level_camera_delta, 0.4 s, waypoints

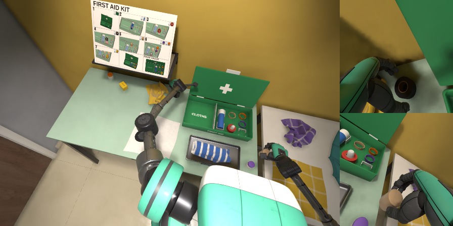R 568 876 254, 4 99 11, 43 -12 90, 33, tips 16 21 125, 24 69 125, 7 69 125, -10 43 56, -22 42 51. L 99 968 717, 0 100 0, 15 0 -99, 72, tips 15 -3 124, 24 -90 125, 7 -91 125, -10 -41 66, -22 -39 60. Base. Camera 1019, 5 87 48, 100 -5 0

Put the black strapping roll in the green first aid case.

R500500500500500500485t501520496i499490497m500492497r499500500l501499500 L500527504500500500501t500500500i500500500m500500500r500500500l500500500
